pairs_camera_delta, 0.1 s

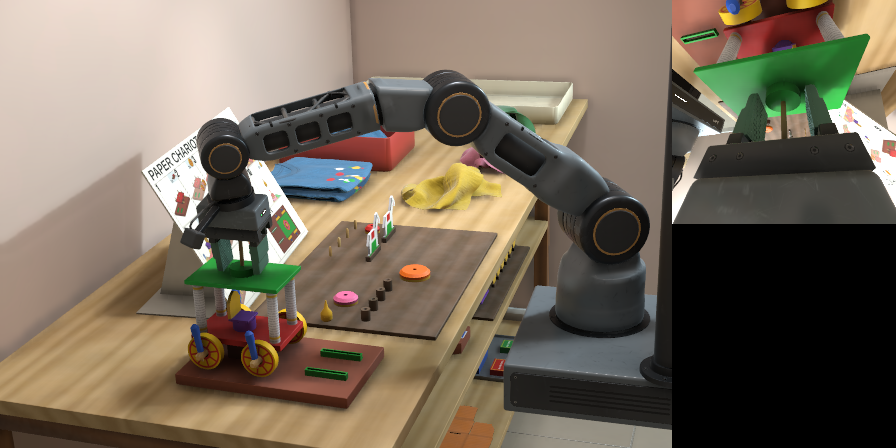R -142 54 1694, 11 86 49, -94 -8 34, 49. Base. Camera 815, -5 -94 -35

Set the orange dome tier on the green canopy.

position x=+1 y=-20 z=+0 rotation rx=-1.4 ry=-0.9 rz=-0.2 | base forward=+0 left=+0 turn_left=+0.0
